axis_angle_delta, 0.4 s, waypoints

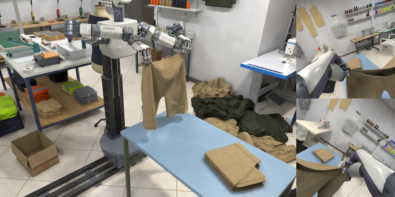R 589 -159 1259, 34 9 -93, 94 0 35, 0, tips 16 40 126, 23 53 127, 4 48 125, -13 47 122, -28 49 110. L 588 153 1257, 31 -42 -85, -94 0 -34, 0, tips 16 -38 125, 22 -51 126, 6 -50 127, -13 -47 122, -28 -49 109. Base. Camera 1642 -1058 1725, -68 58 -46, 65 76 0

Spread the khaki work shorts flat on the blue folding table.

right position: 0.0 0.0 0.1; thumb: 0.4 4.0 -2.1; index: -0.4 -2.4 -1.1; middle: 0.1 -0.9 -0.5; ring: 0.0 0.1 0.0
left position: 0.0 0.0 0.1; thumb: 0.4 -3.7 -1.9; index: -0.3 2.1 -1.0; middle: -0.1 1.3 -0.7; ring: 0.0 0.0 0.0; little: 0.0 0.0 0.0
base: 0.0 0.0 0.0
